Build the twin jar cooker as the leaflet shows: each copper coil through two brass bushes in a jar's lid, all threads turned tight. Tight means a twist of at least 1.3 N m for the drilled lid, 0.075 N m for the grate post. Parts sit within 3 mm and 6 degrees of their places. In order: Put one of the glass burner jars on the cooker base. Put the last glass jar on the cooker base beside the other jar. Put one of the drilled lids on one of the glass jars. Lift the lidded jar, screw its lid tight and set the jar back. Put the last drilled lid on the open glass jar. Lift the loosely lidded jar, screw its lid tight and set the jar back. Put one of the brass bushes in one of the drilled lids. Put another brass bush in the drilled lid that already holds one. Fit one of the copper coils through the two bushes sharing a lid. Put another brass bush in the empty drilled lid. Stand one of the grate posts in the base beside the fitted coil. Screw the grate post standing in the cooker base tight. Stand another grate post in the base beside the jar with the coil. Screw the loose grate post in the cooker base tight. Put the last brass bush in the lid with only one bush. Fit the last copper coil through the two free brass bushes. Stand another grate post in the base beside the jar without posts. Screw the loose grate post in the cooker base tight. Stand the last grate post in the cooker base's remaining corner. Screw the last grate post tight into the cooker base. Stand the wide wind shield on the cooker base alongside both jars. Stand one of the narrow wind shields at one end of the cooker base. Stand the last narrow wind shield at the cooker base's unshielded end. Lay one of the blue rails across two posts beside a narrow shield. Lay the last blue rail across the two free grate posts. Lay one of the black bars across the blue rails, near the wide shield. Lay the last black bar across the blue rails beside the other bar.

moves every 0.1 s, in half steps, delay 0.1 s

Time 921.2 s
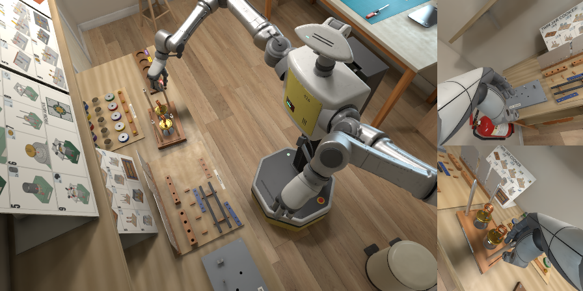C558 R405758500500600501446501416018t516533634i526568635m507568635r489543571e489682564 L530702320500600500577500564035t514475634i526423636m507423635r489457571e633670305

R504496496499400499500
R504496496497396497500
R502496494497394497500
R501498496500394497500
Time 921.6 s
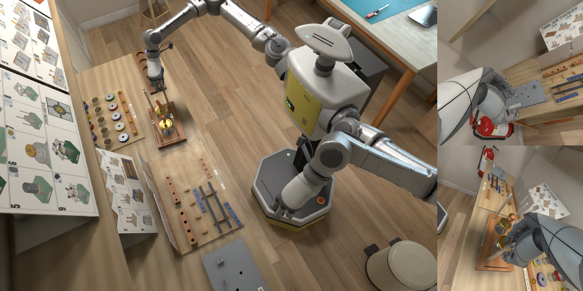C558 R405757500499600500505500400018t516533634i526568635m507568635r489543571e480686558 L530702320500600500577500564035t514475634i526423636m507423635r489457571e633669306

R503498497500400497500e424532420
R503498497500432497500
R505496497501470499500
hold
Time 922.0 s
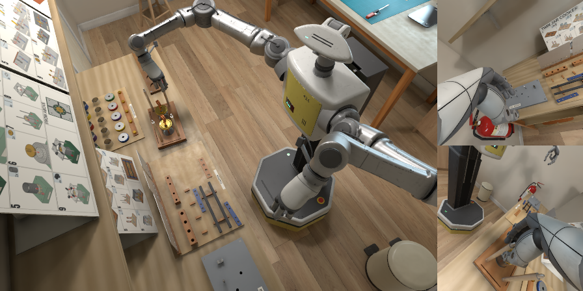C558 R405757499499600499559499419018t516533634i526568635m507568635r489543571e468691546 L529702320500600500577500564035t514475634i526423636m507423635r489457571e633669306

R504496501
Rt500501500m500498500
R501500499501504499500t501504500i500497500m500495500
R501498499501506499500m500495500
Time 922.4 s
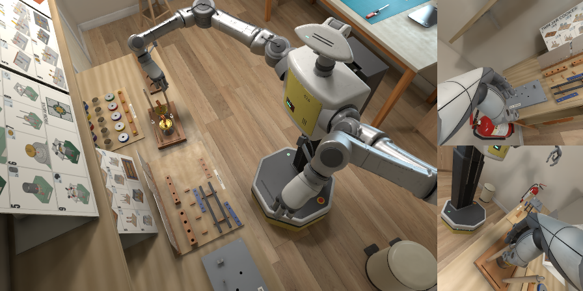C558 R405757499500600500559500420017t516534634i526568635m507567635r489543571e467692545 L530702320500600500577500564035t514475634i526423636m507423635r489457571e633669306

R503498500500506500500t501504501i500496501m500495500
R504496501499506501500t501504500i500496500m500495499
R504498501500508500500t500499500i500495500m500495500
R503498500500508500500i500494500m500499500
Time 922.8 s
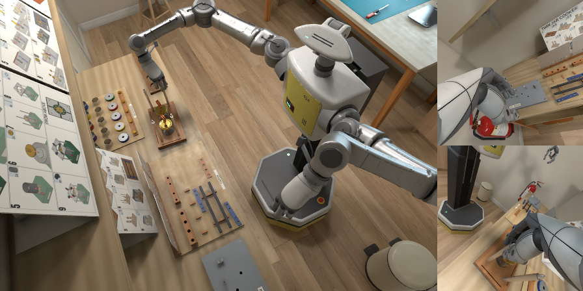C558 R405757499500600500555500416008t516537635i526562635m507560636r489543571e468691546 L530702320500600500577500564035t514475634i526423636m507423635r489457571e633669306

R503498500500508500500i500495500
R501498501500508500500i500495500
R501498501500508500500t501507499i499498499m500496499
R501498501500512500500t501510497i499497498m500494498r500500497
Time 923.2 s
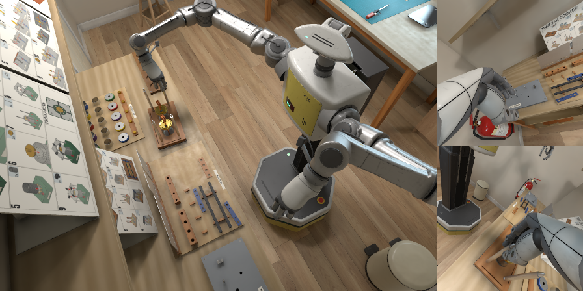C558 R405757499500600500550500413006t516536635i526558636m507560636r489543571e469691547 L530702320500600500577500564035t514475634i526423636m507423635r489457571e633669306

R501498501500544500500t501509498i499498498
R503498503500584503500t501509497i499496498r500500497e555470556
R504498501500608503500t501509497m499494497r500500497
R504498504499614501500t501510497i498494498r500500497
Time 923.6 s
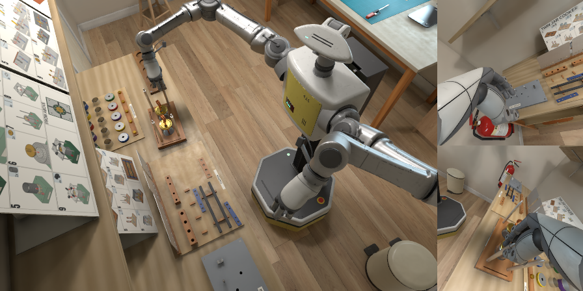C558 R405757499500600502503502400004t517539634i526559635m507559636r489544567e478686556 L530702320500600500577500564035t514475634i526423636m507423635r489457571e633669306

R503498503499604501500t501511496i498493497m499492496r500501497
R501498501499592501500t501512496r500501497
R503498500497584503500t500512496i498492497r500501497
R503496500499580504500t500512496r500501497
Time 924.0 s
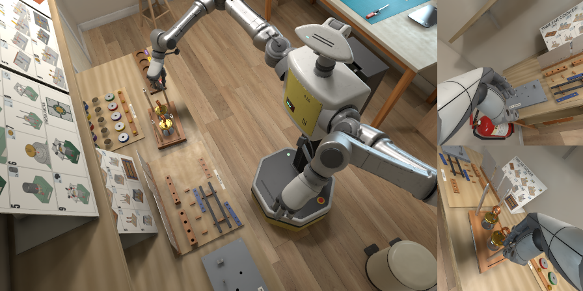C558 R405757499502600501439502421003t517540634i526559635m506559635r489545563e490683565 L530702320500600500577500564035t514475634i526423636m507423635r489457571e633670305

R503496500500578503500t500512496
R503498500499580501500t500511496r500501499
R503498500500590503500t500511496r500501499
R503496500500600503500t500512496
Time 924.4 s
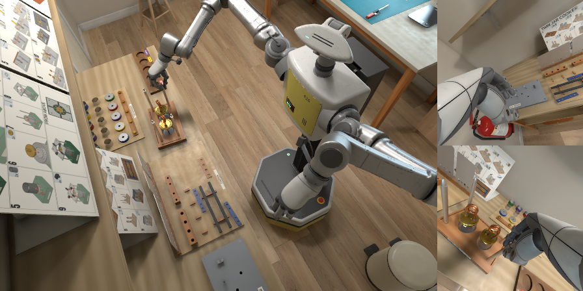C558 R405757499502600500409502459003t517540634i526559635m506559635r489546561e492683567 L530702320500600500577500564035t514475634i526423636m507423635r489457571e633670305

R503496500500608503500t500511496e456506469
R503496500500612503500t500511496
R500496500501614501500t499511496
R501496501503616500500t499512496e419508426
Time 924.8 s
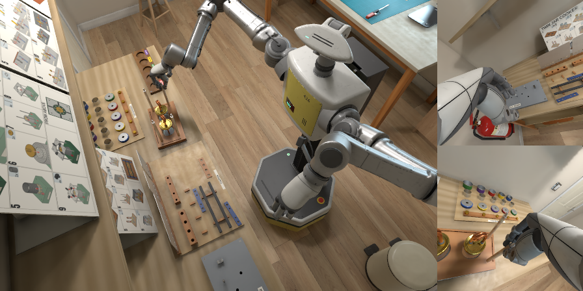C558 R405757499500600498410501543003t517539634i526558635m506558635r489546560e482685559 L530702320500600500577500564035t514475634i526423636m507423635r489457571e633670305

R503496500504616498500t499512496
R503496500504606498500t499513496i498494497
R503496500504568498500t499513496
R504496501503528500500t499513496i499494498
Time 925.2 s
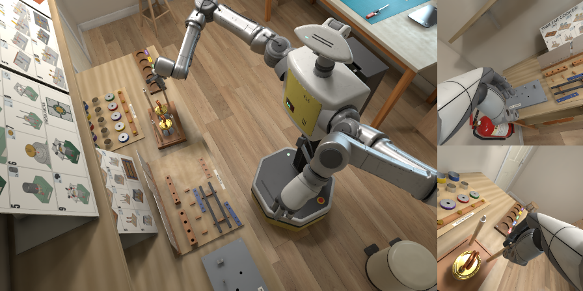C558 R405757499500600499458501591003t517539634i525558635m506558635r489546560e469687546 L529702320500600500577500564035t514475634i526423636m507423635r489457571e633670305

Rt499513496
Rt498508498i499495499m500495498
R501496501501500499500t499507498i499496499m500496498
R501496501501498499500t500502499i499499499m500499499
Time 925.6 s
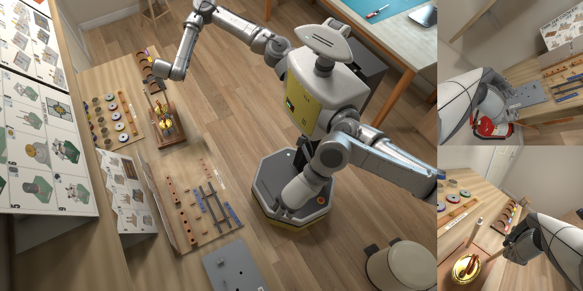C558 R405757499499600500460500592004t517538634i526558635m507558635r489546560e469687545 L530702320500600500577500564035t514475634i526423636m507423635r489457571e633669306

R503496500500488500500t500500499i500500499m500501500
R503496500500454500500i500501500e523492528
R503496503499418499500t500499500i500501500m500501500
R503498503500400500500i500501500m500501500
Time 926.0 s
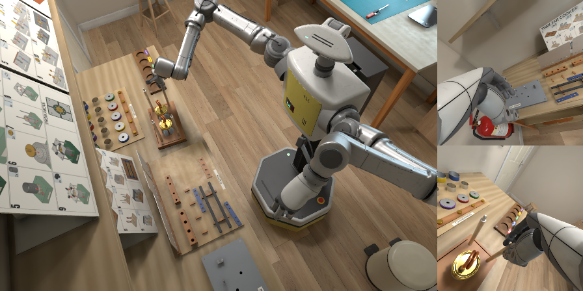C558 R405757499500600500442500582007t516537634i526560635m506559636r489546560e470686547 L529702320500600500577500564035t514475634i526423636m507423635r489457571e633669306

R503500503499394501500t500497500i500503499m500503499
R503498500497394500500t499495500i500507500m500507500r500499503
R503498500497394500500t499496500i499507500m500507500r500498506
R503498500497394500500t500499500i499504500r500497507
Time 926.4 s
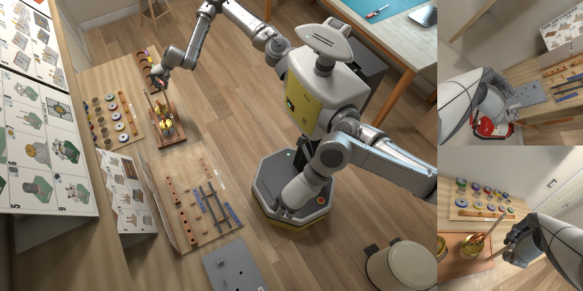C558 R405757499501600501401501513018t516532634i526567635m506566635r489545563e486685563 L530702320500600500577500564035t514475634i526423636m507423635r489457571e633669306

R503498503497396500500i500501500r500499506
R501496501496404502500r500500505
R500496503496412502500r500500503
R499496501497418500500
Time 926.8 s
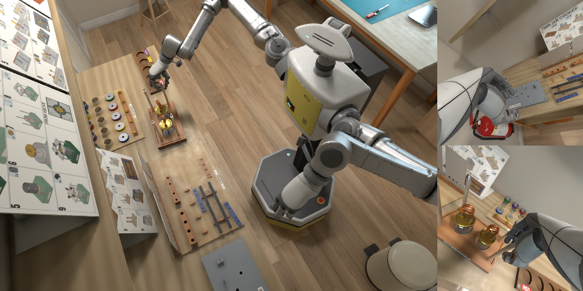C558 R405758499501600501415501447019t516533634i526568635m506568635r489544570e492683567 L530702320500600500577500564035t514475634i526423636m507423635r489457571e633669306

R500496500497422500500r500500501e481490483
R501496499497422500500
R501494499500416500500
R503496497499406499500
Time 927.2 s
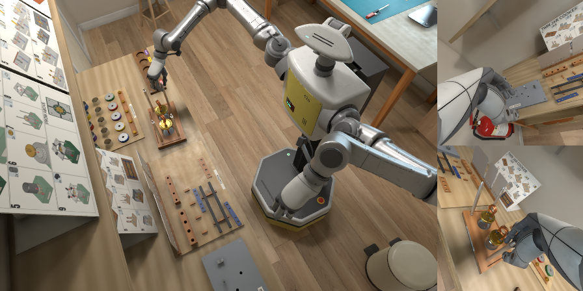C558 R405757500500600501450501413019t516533634i526568635m506568635r489544571e490682565 L530702320500600500577500564035t514475634i526423636m507423635r489457571e633669305

R501496496499400499500
R501498496499396499500
R503498497500394497500e420528424
R504498498500394497500
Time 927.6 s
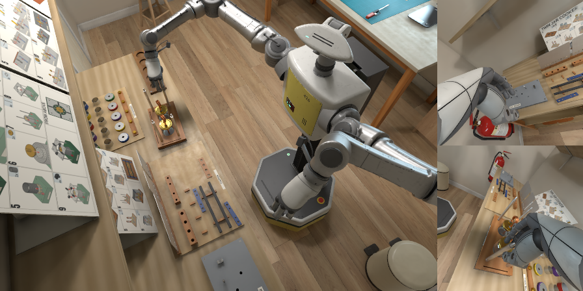C558 R405757500499600500527500404018t516533634i526568635m506568635r489544571e474688552 L529702320500600500577500564035t514475634i526423636m507423635r489457571e633669306

R504496496500420497500
R504498496501460496500
hold
R504496501
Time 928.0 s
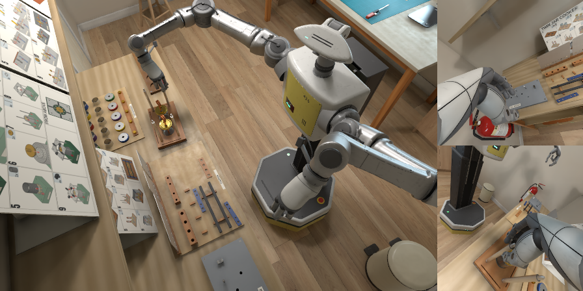C558 R405757499500600500559500420018t516533634i526568635m506568635r489544571e467691544 L529702320500600500577500564035t514475634i526423636m507423635r489457571e633669306

Rt500498500
R501498499501502501500t500502500i500497500m500497500
R501498499501504501500i500496500m500495500
R501498501500506500500t500503501i500496500
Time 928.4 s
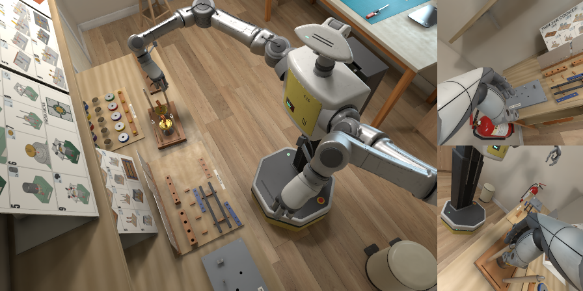C558 R405757499500600500558500419015t516534634i526565635m506565635r489544571e467691544 L529702320500600500577500564035t514475634i526423636m507423635r489457571e633670305

R501498501500508500500t500503501i500496500m500495500
R503498500500508500500t501504500i500496500m500495500
R503498500500508500500t501505500i500495500m500495500
R503498500499508501500t501505500i499495500m501500500
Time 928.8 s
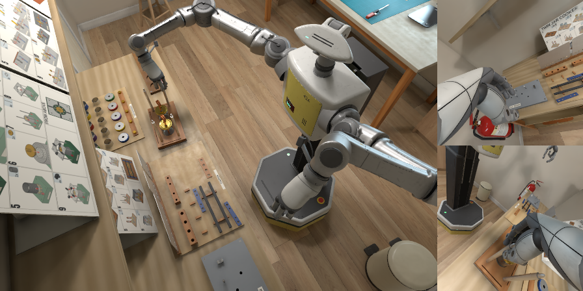C558 R405757499500600500554500416007t516537635i526560635m507560636r489544571e468690545 L530702320500600500577500564035t514475634i526423636m507423635r489457571e633670306

R503498500499506501500t500500499i499495500m500500499
R504498501500506500500t501505498i499498499m500496498
R503498500500508500500t501510497i499497498m499493498r500500498
R501498501500534500500t501513497i499497498r500500497
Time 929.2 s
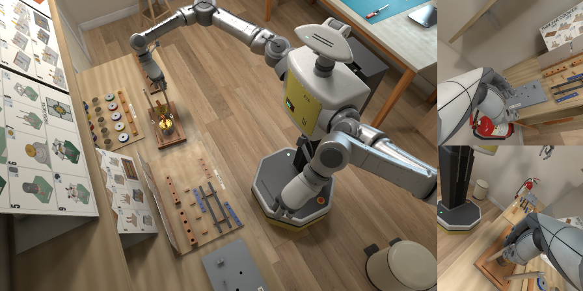C558 R405757499500600500550500413006t516537634i526559636m507560635r489544571e469690546 L530702320500600500577500564035t514475634i526423636m507423635r489457571e633670306

R501498501500574500500t501512497r500500497
R504498501500604500500t501511497i499495498m500496498r500500497e568468565
R504498501499614501500t501511496m500495497r500500497
R504498501500608503500t501512496i498493498m500494497r500500497
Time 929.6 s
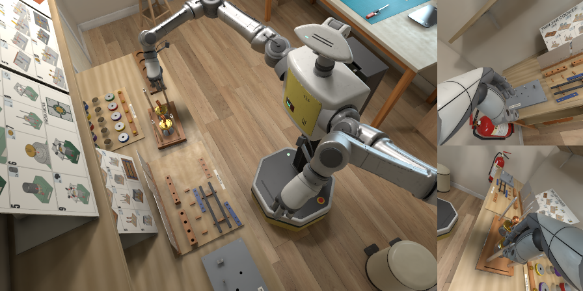C558 R405757499501600501488502401003t517540634i526560635m506559636r489544567e481685558 L530702320500600500577500564035t514475634i526423636m507423635r489457571e633669306

R503498500500592503500t501513495i498492497m500493496r500501497
R503498500497584503500t501513496r500501497
R503498500497582503500t501513496r500501497
R503498500499580504500t501513495r500501497
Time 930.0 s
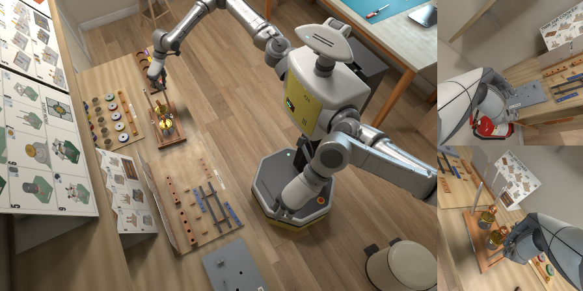C558 R405757499501600501437502422003t517540634i526559635m507559635r489545563e489682564 L530702320500600500577500564035t514475634i526423636m507423635r489457571e633670305

R504498498500578503500t500513495
R504498498500586503500t500513495r500501499
R501498499500594503500t500513496r500501499
R501498499500602503500t500513496e462506474
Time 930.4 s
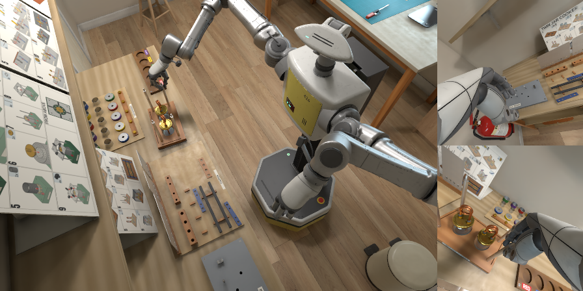C558 R405757499501600500402501479003t517540634i526559635m507559635r489546560e491684566 L530702320500600500577500564035t514475634i526423636m507423635r489457571e633670305

R501496499501608501500t500513496
R501496499501612501500t500513495m499493497
R500498500501614501500t500513495e424506432
R500496500503616500500t500513495
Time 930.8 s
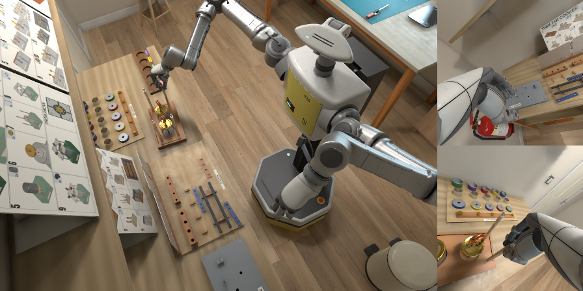C558 R405757499500600499411501545003t517540634i526559635m506558635r489547560e483685560 L530702320500600500577500564035t514475634i526423636m507423635r489457571e633670305

R501496501504614498500t500514496m500495498e422500413
R503496500504586498500t500514496i498494498
R503496500504542498500t500514496
Rt500514495
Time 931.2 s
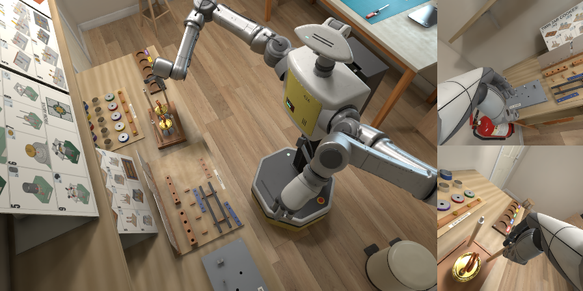C558 R405757499500600499459501591003t517540634i526559635m506558635r489547560e470685546 L529702319500600500577500564035t514475634i526423636m507423635r489457571e633669306

Rt500511497m500496498
Rt499509497i499495498m500497498
Rt500504499i499497499m500498499
R501496501500496500500t500501500i500501500m500499500
R501496501500470500500t500500499m500501500
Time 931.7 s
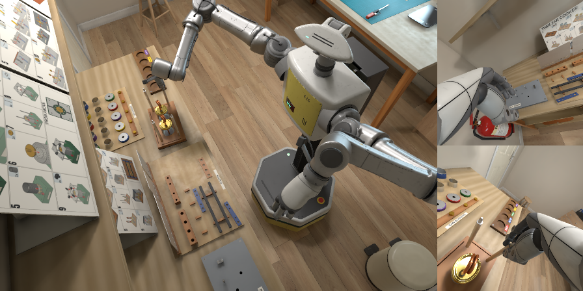C558 R405757499500600500460500592004t517539634i526559635m506558635r489547560e468685544 L530702320500600500577500564035t514475634i526423636m507423635r489457571e633669306

R501498501500432500500t500500499i500501500
R503498503499406501500t500499500i500501500m500501500
R503498503499396501500t500499500i500502500m500502500
R503498503499394501500t499495500i500505500m500507500r500499501
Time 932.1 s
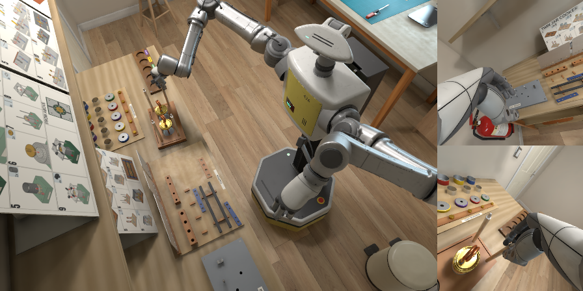C558 R405757499500600500422500562008t516537634i526562636m506560636r489547560e478685556 L530702320500600500577500564035t514475634i526423636m507423635r489457571e633669306

R501498501497392500500t499495500i500506500m500509500r500498505
R503500500497394500500t499497500m500506500r500499506
R503498503497394500500m501502500r500499506
R503496503497400500500t500501500r500499506
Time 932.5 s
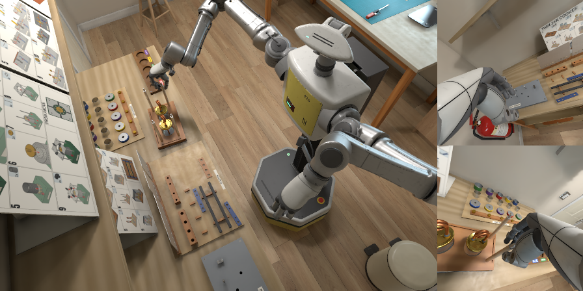C558 R405757499501600501400501501019t516533634i526567636m506568635r489545564e488684564 L530702320500600500577500564035t514475634i526423636m507423635r489457571e633669306

R501496501496410502500
R500496500496418502500r500499503e500486494
R500498500497422500500
R500494500499422499500r500500501
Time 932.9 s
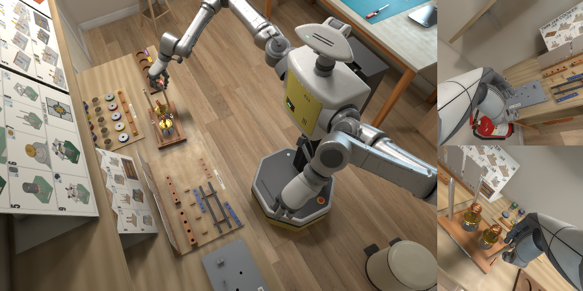C558 R405758500500600501420501440018t516533634i526568636m507568635r489543571e492682566 L530702320500600500577500564035t514475634i526423636m507423635r489457571e633669305

R501496499500418500500
R503496497499408499500e447522466
R503496497499400499500
R503498497497394497500
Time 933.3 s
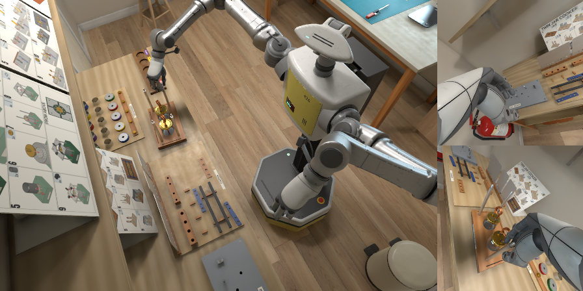C558 R405757500499600502466501406018t516533634i526568636m507568635r489543571e486683562 L530702320500600500577500564035t514475634i526423636m507423635r489457571e633669305

R503498497500394497500
R504498496500394497500e419534420
R504496496500408497500
R503496497500448497500
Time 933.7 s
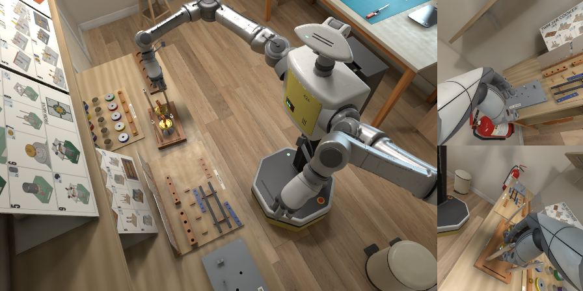C558 R405757500499600500539500408018t516533634i526568636m507568635r489543571e472690550 L529702320500600500577500564035t514475634i526423636m507423635r489457571e633669306

R504498498503482497500
hold
hold
R503498500500504500500t500503500i499496500m500497500
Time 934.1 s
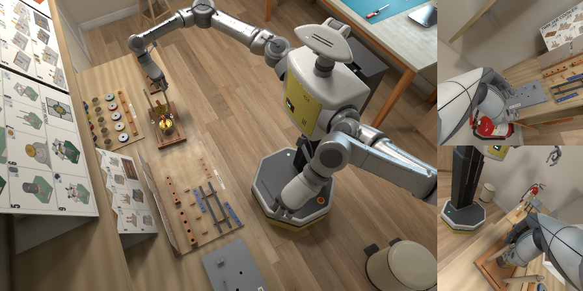C558 R405757499500600500559500420018t516533634i526568636m507568635r489543571e467692545 L530702320500600500577500564035t514475634i526423636m507423635r489457571e633669306

R503498500500506500500t501505500i500494500m500495500
R503498500500506500500i500494500m500495500
R503498500500506500500t501504500i500494500m500494500
R503498500500508500500t500499500i500494500m500495500
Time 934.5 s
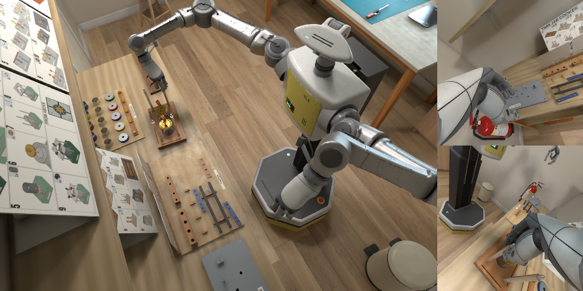C558 R405757499500600500557500417009t516537634i526562636m507563636r489543571e468691545 L529702320500600500577500564035t514475634i526423636m507423635r489457571e633669306

R504498501500508500500t500499500i500494500m500494500
R503498500500508500500t501506498i499498498m500498498r500500499
R501498501500508500500t501513496i498497498m499496497r500500497
R501498501500508500500t502517494i498496497m499495496r500500497
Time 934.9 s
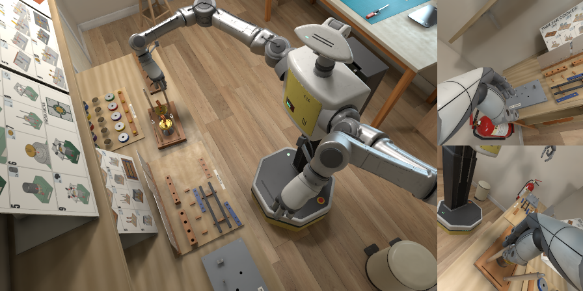C558 R405757499500600500552500414006t516537634i526558636m507560636r489543571e469691547 L530702320500600500577500564035t514475634i526423636m507423635r489457571e633669306

R501498501499514501500t501511497i499497499m499496498r500500497
R503498500499548501500t501509498i499496499r500500497
R504498501501588501500t500509498i499495498r500500497e555470556
R504498501500610500500t500509497m500495498r500500497
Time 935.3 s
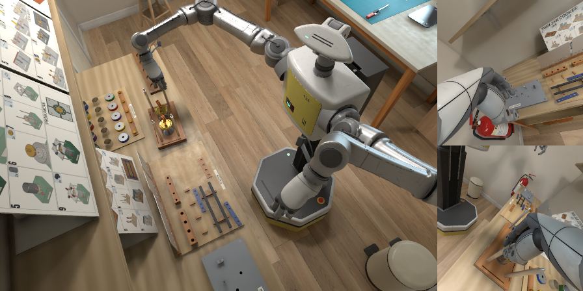C558 R405757499500600500530500405004t517540634i525559636m506560635r489544567e475688553 L529702320500600500577500564035t514475634i526423636m507423635r489457571e633669306

R503498503499612501500t500511496i499494497r500501497
R501498501499602501500t500512496i499493498m500494497r500501497
R503498500500590503500t500512496i498492497m500493497r500501497
R503498500499582504500t500511496r500501498
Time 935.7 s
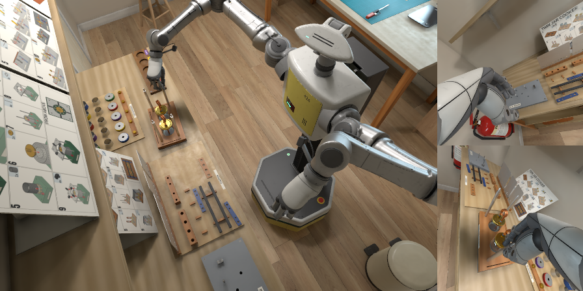C558 R405757500502600501457502410003t517540634i526559636m506560635r489545563e488683564 L530702320500600500577500564035t514475634i526423636m507423635r489457571e633670305

R503498500499580504500t500511496
R503498500499578501500t500512496m500494497r500502499
R503498500499582501500t500512496
R503498500500592503500t500512496
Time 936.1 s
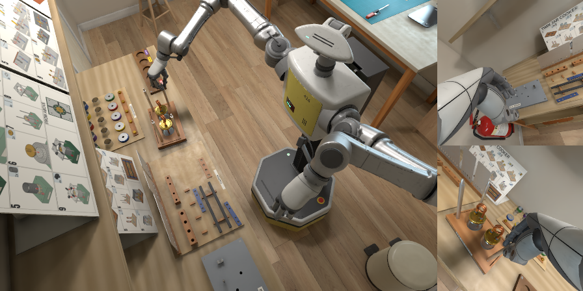C558 R405757499502600500415502447003t517540634i526559635m507560635r489546561e492683567 L530702320500600500577500564035t514475634i526423636m507423635r489457571e633670305

R501498499500600503500t500512496
R500498500500608503500t500511496e453506466
R500496500501612501500t500511496
R500496500503614500500t500512496
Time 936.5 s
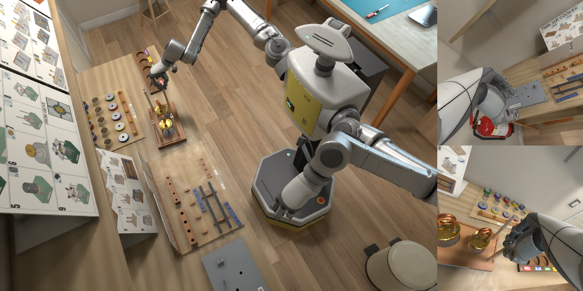C558 R405757499501600499401501516003t517540634i526559635m507560635r489547560e485684562 L530702320500600500577500564035t514475634i526423636m507423635r489457571e633670305

R501496501503616500500t500512496
R501496501503616500500t500512496e421506420
R501496501504604498500t499512496
R503496503504564498500t499512496
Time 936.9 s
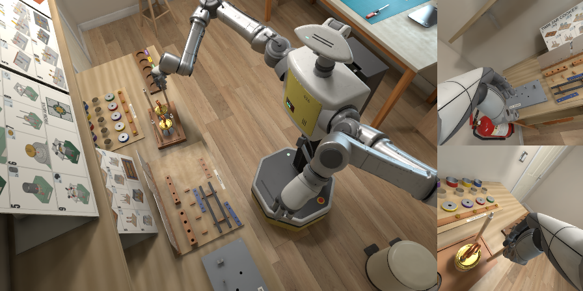C558 R405757499499600498443501582003t517540634i526558635m507560635r489547560e471686548 L529702320500600500577500564035t514475634i526423636m507423635r489457571e633669306

R503496503504526498500t499513496i498493498
Rt499512496
Rt499512496
Rt499509497i499495498m500496498
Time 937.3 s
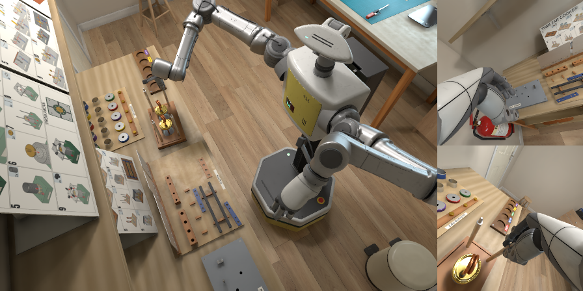C558 R405757499500600500460500592003t517540634i526558636m507559635r489547560e469686545 L529702320500600500577500564035t514475634i526423636m507423635r489457571e633669306

R503496503500496500500t500503499i500499499m500499499
R503496503500484500500t500499500i500501500m500501500
R502496504500450500500
R502498504500416500500i499501500m500501500
